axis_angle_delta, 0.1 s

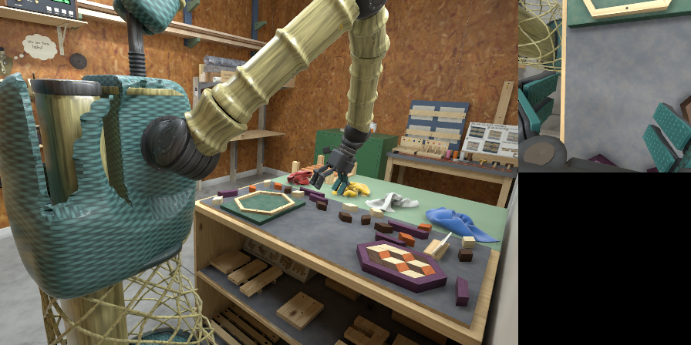R 577 -318 178, -25 27 -93, 93 -21 -31, 112. Base. Camera -304 -841 508, 69 68 -27, 71 -70 4

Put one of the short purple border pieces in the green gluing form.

position: 0.6 -6.5 -2.0; rotation: -0.31 0.03 -0.95 15.0
base: 0.0 0.0 0.0
